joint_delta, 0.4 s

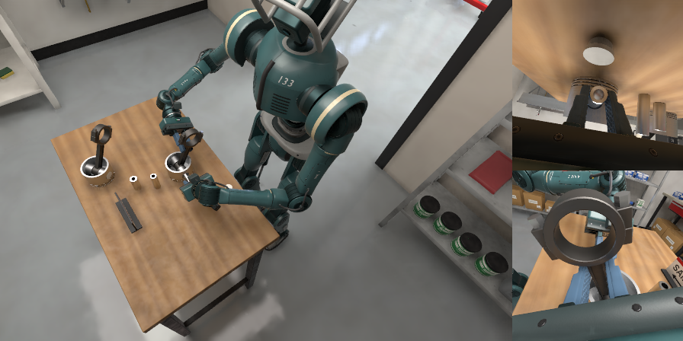R joints 1 43 -16 110 -72 59 -102, 380 -124 981, 15 94 -30, 89 0 46, 22. L joints 19 8 -29 93 -123 80 123, 422 -38 902, -1 -74 -67, 100 -1 -1, 23. Torso joints 489. Base. Camera 617 522 1876, -37 -40 -84, -80 59 7

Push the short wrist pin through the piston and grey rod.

R499500501501502500500478 L507481485488485490510477
